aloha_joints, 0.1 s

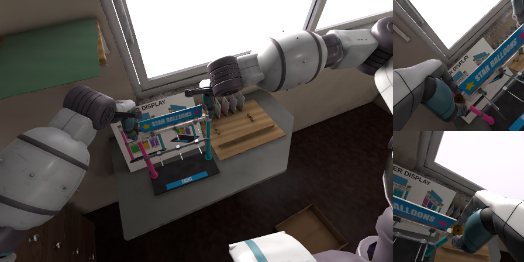R joints 131 16 -92 110 66 -92 98, 654 150 340, 0 1 -100, 100 -6 0, 10, tips 19 35 153, 23 79 155, 9 54 84. L joints 102 86 -61 122 78 -70 30, 617 431 341, -1 1 -100, -99 12 1, 11, tips 24 -36 153, 24 -79 154, 9 -55 82. Torso joints 431. Base. Camera 132 280 865, 63 -9 -77, -20 -98 -5
[1.774, 1.509, -1.058, 2.130, 1.359, -1.224, 0.528, 0.09, 0.024, -0.036, 0.153, 0.024, -0.079, 0.154, 0.009, -0.055, 0.082, 2.282, 0.279, -1.605, 1.923, 1.147, -1.604, 1.706, 0.09, 0.019, 0.035, 0.153, 0.023, 0.079, 0.155, 0.009, 0.054, 0.084, 0.431, 0.000, 0.000, 0.000]

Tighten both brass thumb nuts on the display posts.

[1.768, 1.518, -1.061, 2.122, 1.375, -1.197, 0.509, 0.00, 0.024, -0.050, 0.150, 0.025, -0.067, 0.151, 0.009, -0.055, 0.080, 2.285, 0.267, -1.610, 1.917, 1.147, -1.620, 1.720, 0.00, 0.022, 0.050, 0.149, 0.025, 0.064, 0.151, 0.009, 0.054, 0.081, 0.431, 0.000, 0.000, 0.000]
